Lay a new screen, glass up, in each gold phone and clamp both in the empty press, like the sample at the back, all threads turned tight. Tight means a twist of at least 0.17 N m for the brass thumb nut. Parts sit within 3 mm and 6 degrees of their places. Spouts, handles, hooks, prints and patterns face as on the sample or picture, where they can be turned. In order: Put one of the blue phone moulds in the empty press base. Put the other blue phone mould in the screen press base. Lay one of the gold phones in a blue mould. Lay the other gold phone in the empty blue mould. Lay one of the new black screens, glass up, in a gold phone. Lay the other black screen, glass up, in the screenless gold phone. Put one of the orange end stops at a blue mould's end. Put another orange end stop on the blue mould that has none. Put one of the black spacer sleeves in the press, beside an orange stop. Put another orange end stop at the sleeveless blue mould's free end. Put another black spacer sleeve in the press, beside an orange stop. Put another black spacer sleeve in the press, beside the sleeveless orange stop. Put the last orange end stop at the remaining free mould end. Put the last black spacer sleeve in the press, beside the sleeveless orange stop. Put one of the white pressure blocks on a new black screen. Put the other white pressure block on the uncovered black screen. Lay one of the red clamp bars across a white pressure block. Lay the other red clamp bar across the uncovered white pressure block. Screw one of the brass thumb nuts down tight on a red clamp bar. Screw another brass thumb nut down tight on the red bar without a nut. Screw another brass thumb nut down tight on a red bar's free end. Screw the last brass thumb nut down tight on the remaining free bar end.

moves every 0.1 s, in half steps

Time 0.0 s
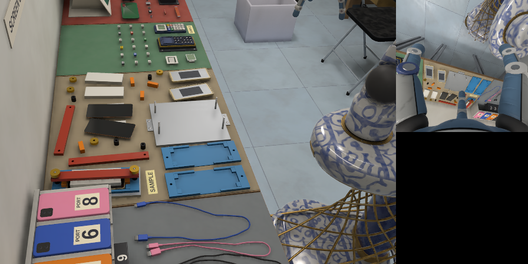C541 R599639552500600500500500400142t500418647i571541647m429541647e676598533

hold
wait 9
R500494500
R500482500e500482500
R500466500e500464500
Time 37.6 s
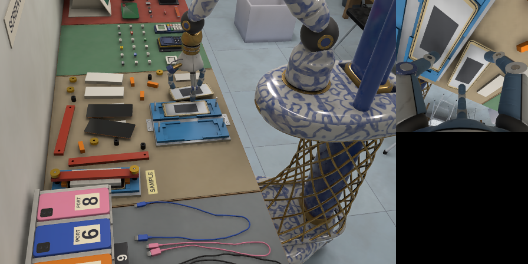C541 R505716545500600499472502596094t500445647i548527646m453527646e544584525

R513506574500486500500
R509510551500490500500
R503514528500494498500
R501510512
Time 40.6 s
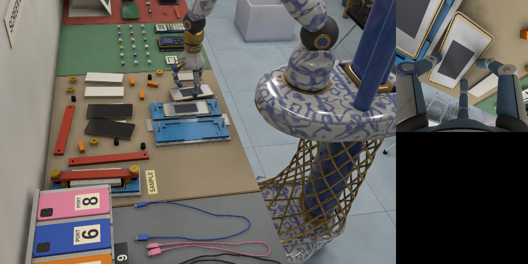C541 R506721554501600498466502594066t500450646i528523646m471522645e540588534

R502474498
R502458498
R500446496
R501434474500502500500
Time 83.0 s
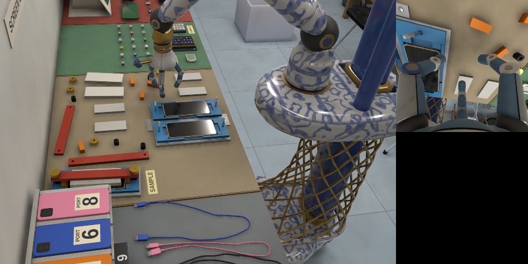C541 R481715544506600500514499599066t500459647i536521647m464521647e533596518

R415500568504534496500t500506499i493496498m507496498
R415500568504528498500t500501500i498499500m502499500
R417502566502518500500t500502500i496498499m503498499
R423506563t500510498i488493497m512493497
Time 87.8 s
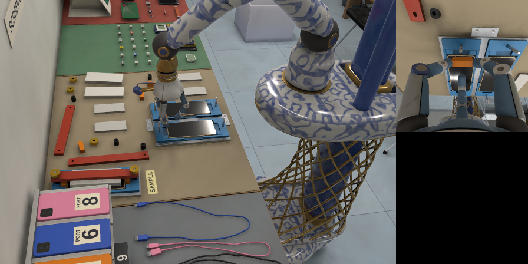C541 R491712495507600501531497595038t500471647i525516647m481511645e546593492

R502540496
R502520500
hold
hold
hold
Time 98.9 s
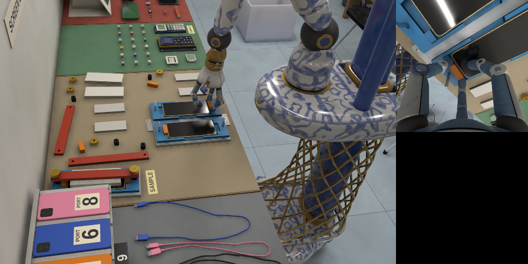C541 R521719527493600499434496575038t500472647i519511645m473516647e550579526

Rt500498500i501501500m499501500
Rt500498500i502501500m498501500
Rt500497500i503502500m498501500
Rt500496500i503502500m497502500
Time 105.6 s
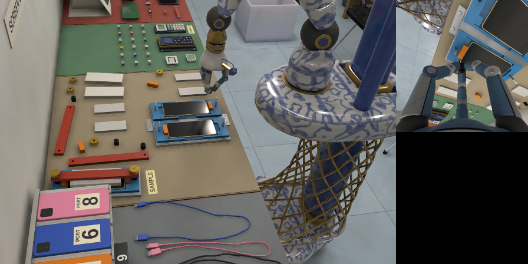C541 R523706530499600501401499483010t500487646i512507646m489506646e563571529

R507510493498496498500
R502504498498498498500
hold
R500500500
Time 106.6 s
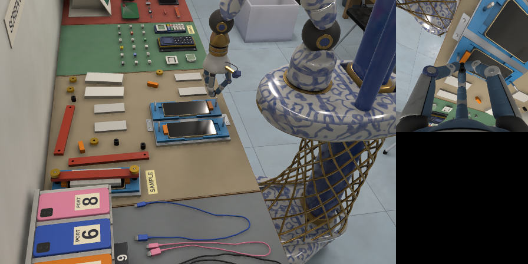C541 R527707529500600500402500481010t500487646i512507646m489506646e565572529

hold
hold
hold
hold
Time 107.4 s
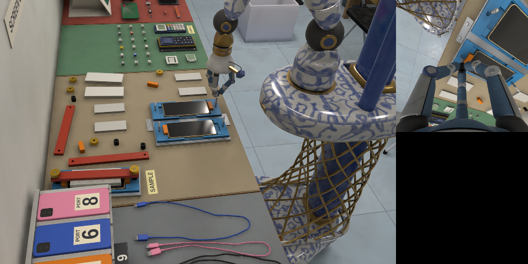C541 R529707529500600500402500481010t500487646i512506645m489506646e566572530

R500506500
R500508500
R502508500
R502508500
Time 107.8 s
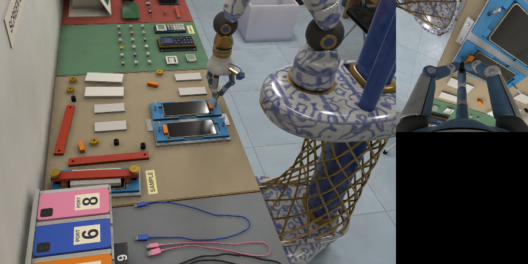C541 R529709529500600500402500481010t500487646i512506645m489506646e565573530

R500506500i489492494m511493494
R500504500
R500504500
R500504500
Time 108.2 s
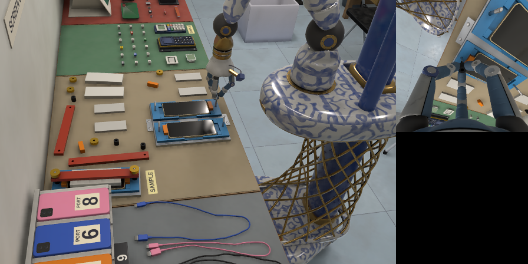C541 R529710529500600500402500481010t500487646i513506646m489506646e564573530

R500504500
hold
hold
R500502502
R500506502i487493493m510493494
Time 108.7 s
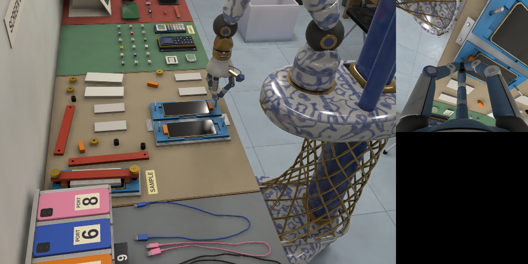C541 R529711529500600500402500481010t500487646i513506646m489506646e563574530

R500512500
R500518500
R500520500
R500518500
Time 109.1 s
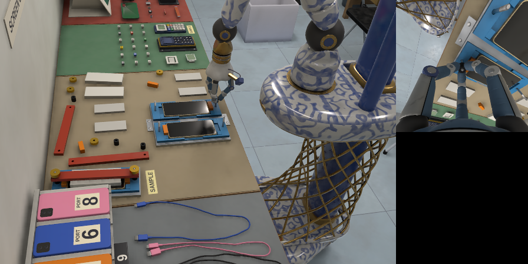C541 R529714530500600500402500481010t500487646i512506646m489506646e559576530

R500516500
R500514500
R500510500
R500508500t500507496i491494495m508495495
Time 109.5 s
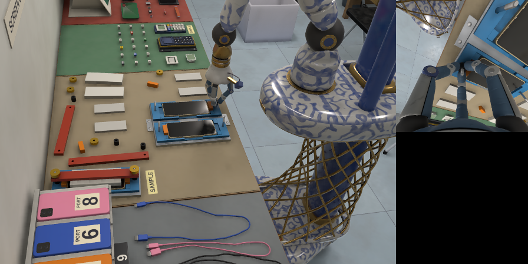C541 R529717529500600500402500481010t500487646i512506646m489506646e556578530

Rt500503499i497498499m503498499
Rt500499500i501500500m499500500
Rt500499500i501501500m499501500
Rt500498500i501501500m498501500
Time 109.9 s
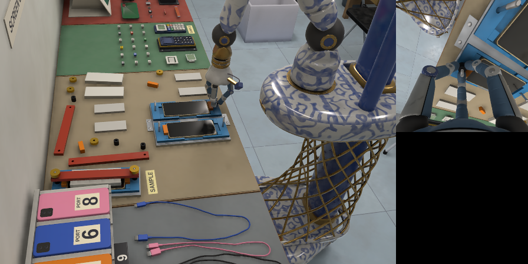C541 R529718529500600500402500481013t500485646i514507646m488506646e556578530

Rt500498500i502501500
Rt500497500i503501500m498501500
Ri502501500m497502500
Rt500498500i501501500
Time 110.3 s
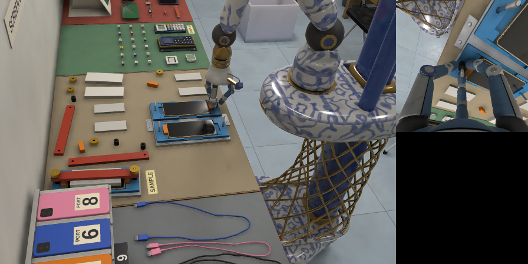C541 R529718529500600500402500481018t500483646i516508646m486508646e556578530

hold
Rt500499500i500501500
Rm499501500
Ri501501500
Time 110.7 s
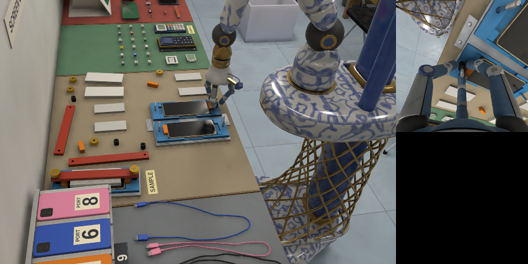C541 R529718529500600500402500481021t500481646i516509646m484509646e556578530

hold
hold
R500488500
R498474502t500497500i503502500m497502500
R491460505t500491500i507505500m492505500
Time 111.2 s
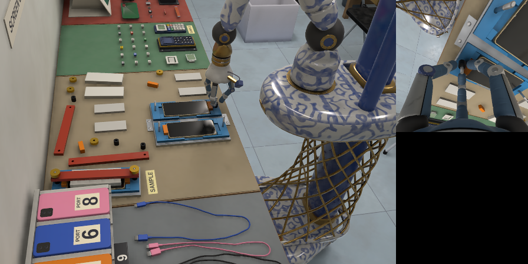C541 R529715530500600500402500481023t500481646i517510646m483510646e558576530

R475452512t500486500i512507500m488507500
R443466526498500500500t500487500i512507500m488507500
R417486542496498500500
R403502548i504502500
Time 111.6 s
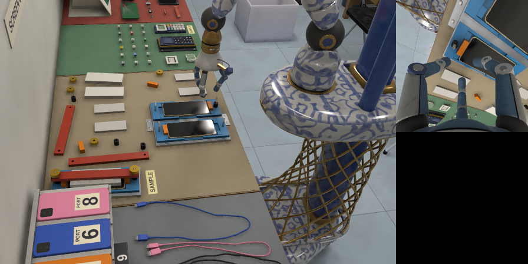C541 R517708535500600498402500481051t500466646i529517646m471517646e559576534

R403510548498498502500
R403516548498498502500
R403518548498498502500
R403518548498498504500
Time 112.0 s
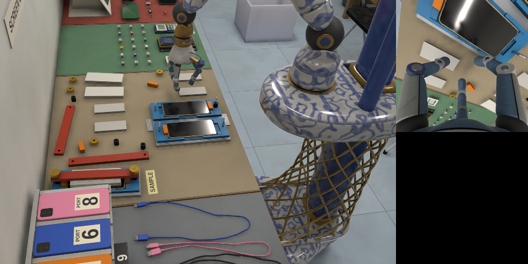C541 R495711545501600496402500479054t500465646i530517646m469518646e547586541

R403516548498498504500
R407518545498498504500
R418522540498498504500
R443524526
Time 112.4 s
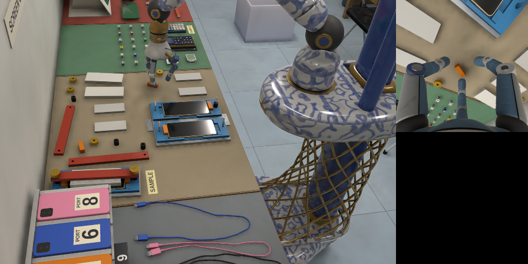C541 R475715555500600494403498477054t500465646i530517646m469518646e536600548

R468524515
R487516507500500502500
R496506502
hold
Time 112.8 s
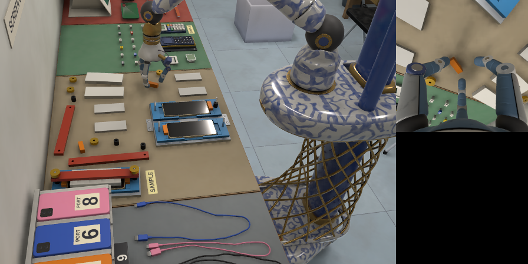C541 R470719557499600493403498477054t500465646i530517646m469518646e534605549

hold
hold
hold
R500504500
R500510500
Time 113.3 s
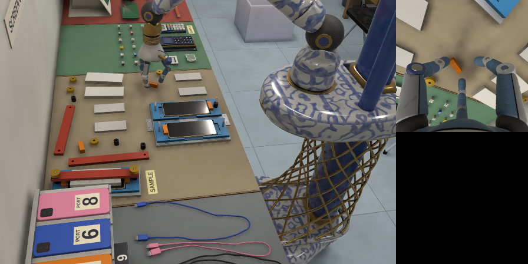C541 R470719557499600493403497477054t500465646i530517646m469518646e533605549

R500516500500498500500
R500516500
R500514500
R500512500
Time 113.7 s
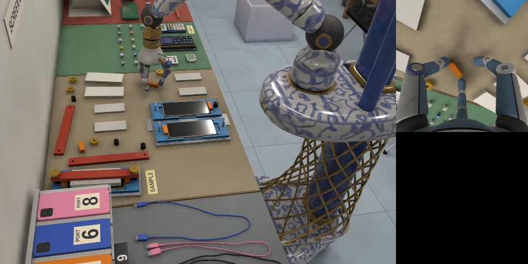C541 R470722557499600493403497476054t500465646i530517646m469518646e532607550

hold
hold
Rt500502500i498499500m502499500
Rt500508500i493496500m507496500
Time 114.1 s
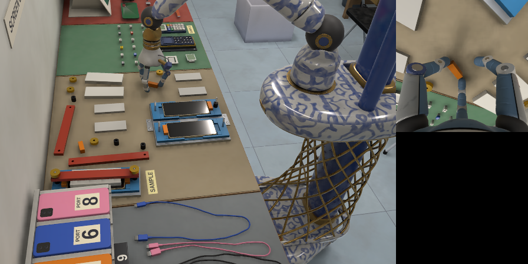C541 R470723557499600493403497477052t500466646i530517646m470517646e532608550

Rt500501500i499499500m501499500
Rt500504499i494497499m506497499
Rt500499500i497499500m499500500
Ri496498500
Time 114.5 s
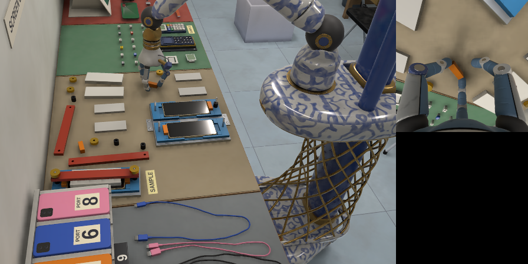C541 R470723557499600493403497477044t500469646i524514646m473516646e532608550

Ri499500500m499500500
Rt500503499i497498499m505497499
Rt500505499i496497498m507496498
hold
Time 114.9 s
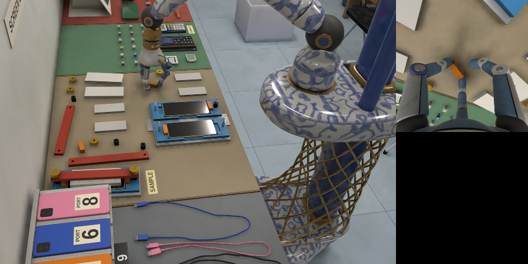C541 R470723557499600493403497477040t500470646i521512645m475516646e532608550

hold
Rt500504499m504495499
Rm503495499
R500498500i499500500
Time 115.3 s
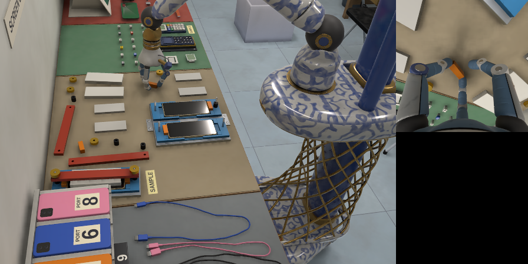C541 R470723557499600493403497477038t500470646i520511644m475516646e532608550

R502490498
R507480493500502500500
R520478478500510500500
R536480461500520500500
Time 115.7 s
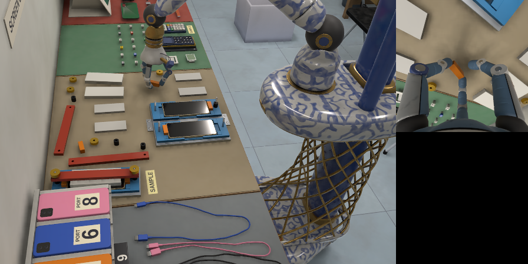C541 R474720553498600493402497482038t500470646i519511644m475516646e534604548

R554484445500532500500
R567486430500540500500
R574488425500544500500m503494499
R574490423498544498500
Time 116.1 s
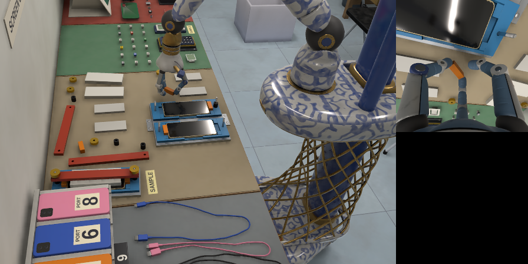C541 R489717538496600495401496512038t500470646i519511644m475515646e541592538

R572490425498544498500
R572490423498544498500
R574490423498544498500
R574490423500544498500
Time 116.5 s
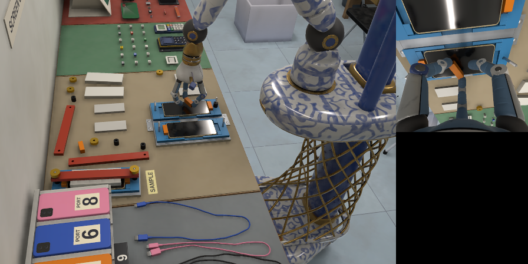C541 R505715522495600496411497545038t500470646i519511644m475515647e549583525

R572492425500544498500
R572492425498542498500
R570494427498542498500
R563500434500538498500
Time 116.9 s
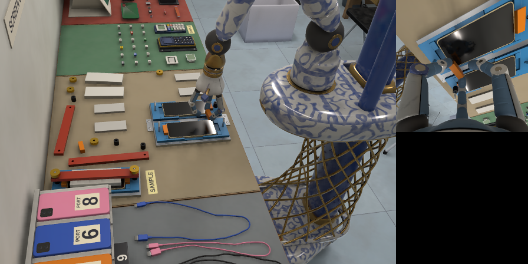C541 R519713508494600497427498569038t500470646i519511644m475515647e559578512

R543510456500526498500
R522514478498512498500
R509510493498504498500
R502504498
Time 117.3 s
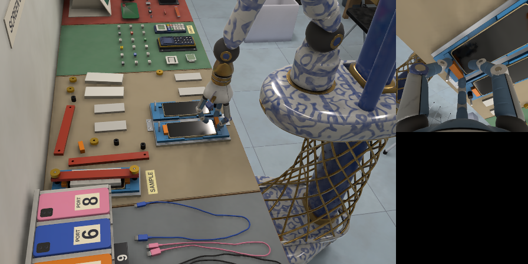C541 R526716502495600498437498578038t500470646i519511644m475515647e561578507

hold
hold
R500500500
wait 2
R502506502502498504500
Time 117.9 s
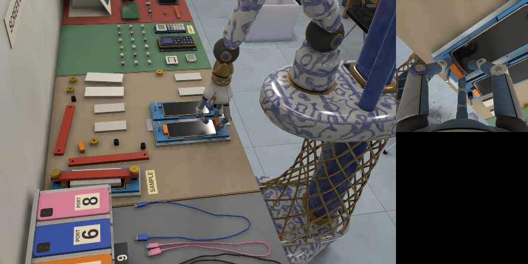C541 R526716501494600498437498577038t500470646i519511644m475515647e561578507

R506510503503496506500
R504508500
R502506500
R500506502500500502500
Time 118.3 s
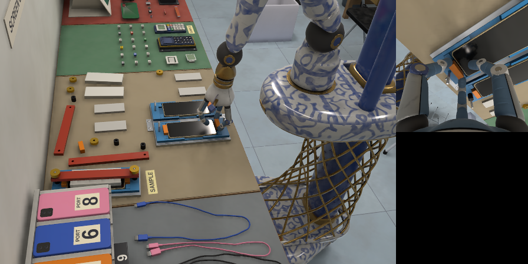C541 R526718502492600499435495576038t500470646i519511644m475515647e560579506

hold
R500502500
R498502498
R498504500
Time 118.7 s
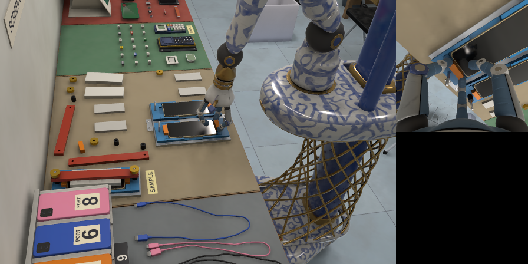C541 R526718502491600499435495576038t500470646i519511644m475515647e560579506

hold
R500504500
R500504500
R500502500
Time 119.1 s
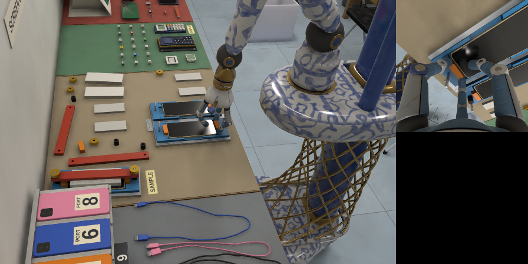C541 R526719502491600499435495576038t500470646i519511644m475515647e558580506

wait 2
Rt500502499m502497499
Rt500499500m501500500
Ri501501500m499501500
Rt500499500i502501500m498501500
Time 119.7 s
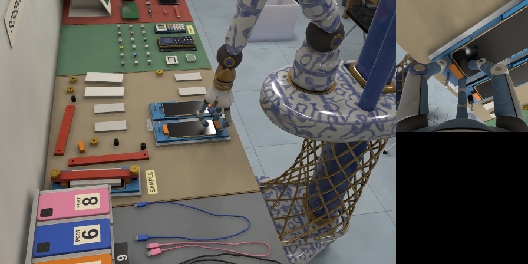C541 R526719502491600499435495576040t500469646i519511644m474516647e558580506

Rt500498500i503502500m497501500
Rt500497500m497501500
Ri502501500m497501500
hold
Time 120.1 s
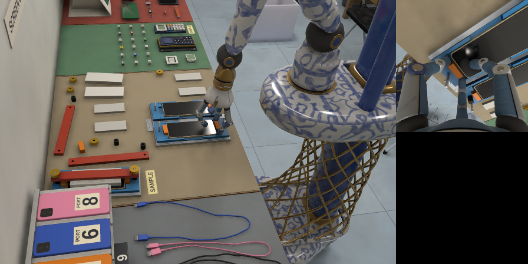C541 R526719502491600499435495576045t500466646i522513644m472517647e558580506

R500492500m498501500
R500482500
R490476495500496498500t500505500i500499502m505497500
R469472489502492498500t500511500m510494500
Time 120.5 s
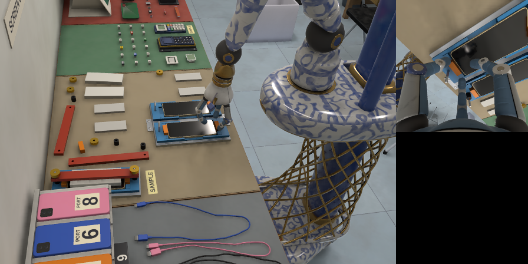C541 R524715501492600499434495575044t500468646i522513645m472516647e561578506

R444472476502484498500t500511500m510494500
R423478466502476498500i497499501m506496500
R407484462502472496500t500505500i496498500m504497500
R403488462502470496500i496498500m503498500
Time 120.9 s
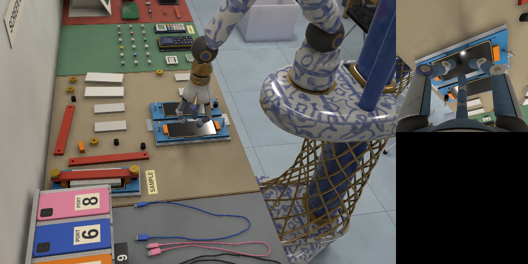C541 R507711493495600500421496561029t500478646i520511647m481511647e559581502

R404490460502470496500t500507498i491495496m510494496
R404490460500470498500t500501500i498499500m501499500
R402492460500470498500
R404496460500470496500
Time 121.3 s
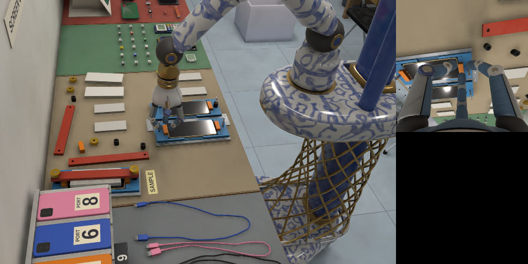C541 R486709484498600500409498542022t500481646i517510646m483509646e548591499

R411510463500470496500
R423530468500474498500
R448540479498482500500
R477540492
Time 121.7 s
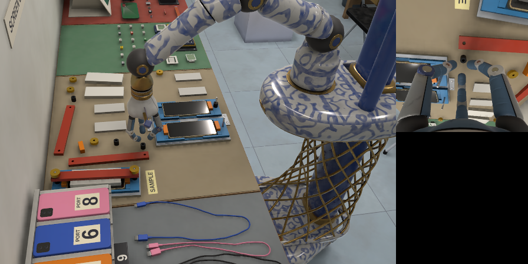C541 R472716478501600500403501526024t500480646i517510646m482510647e537607497

R496528498
R500512498
R500504500
hold
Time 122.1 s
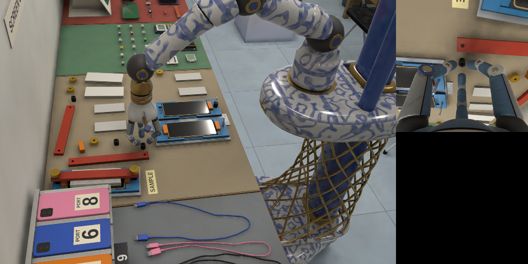C541 R472719478501600500403501526024t500480646i517510646m482510647e535609497

hold
hold
R500506500
R500512498502498500500
R500516498
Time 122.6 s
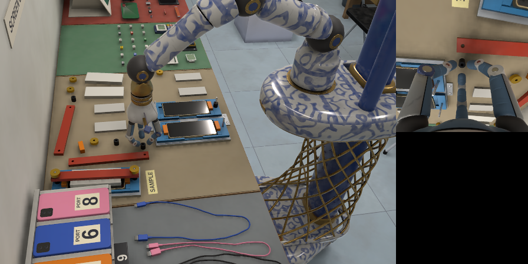C541 R472720478500600500403500525024t500480646i517510646m482510647e535610497

R500518500500500500500
R500516500
R502512500
R502506500
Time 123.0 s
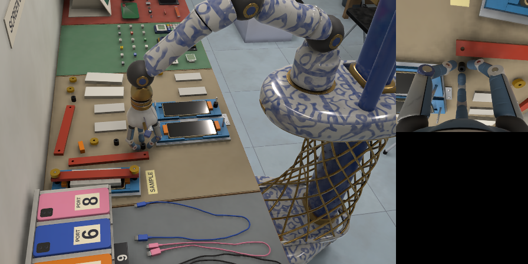C541 R472723478501600500403500525024t500480646i517510646m482510647e534612496

R500502500
Rt500502500i498499500m503499500
Rt500504500i496498500m505498500
Rt500504500
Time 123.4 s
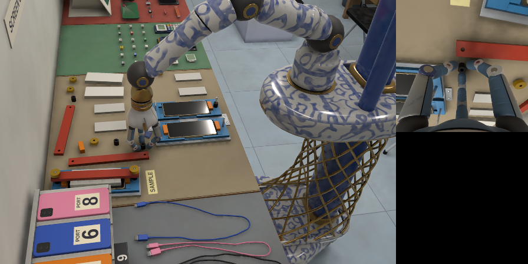C541 R472724478500600500403500525019t500483646i515509647m485509647e534613496

Rt500504500i496498500m505497500
Rt500504500i496498500
Rt500501500i498499499m502499499
Rt500505498i493496496m507496496
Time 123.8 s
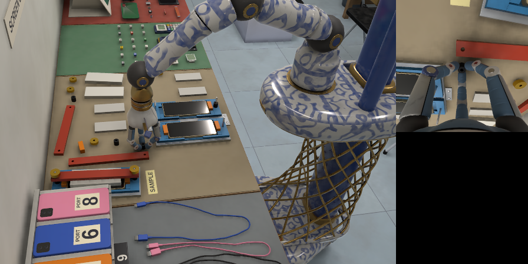C541 R472724478500600500403500525013t500485647i512507647m488507647e534612496

Rt500508495i489493493m512493492
Rt500510495i488493493m513492493
hold
Rm511493494
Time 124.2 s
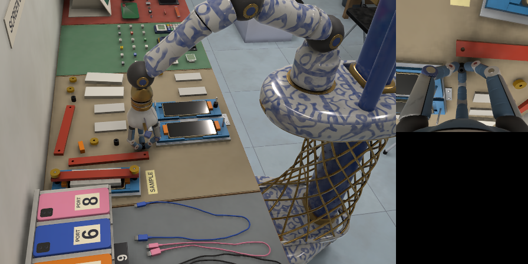C541 R472724478500600500403500525010t500486646i511507645m490506646e534612496

hold
hold
R500488500
R502474502
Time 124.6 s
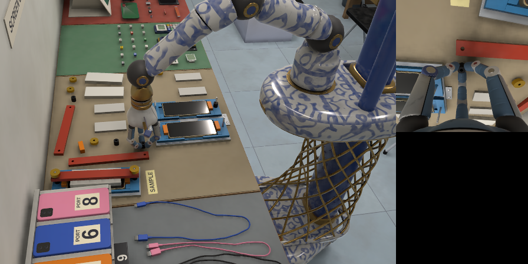C541 R472722478500600500403500525010t500486646i511507645m490506646e534612496

R506462503
R516454506
R543452516500492500500
R570456527500486500500
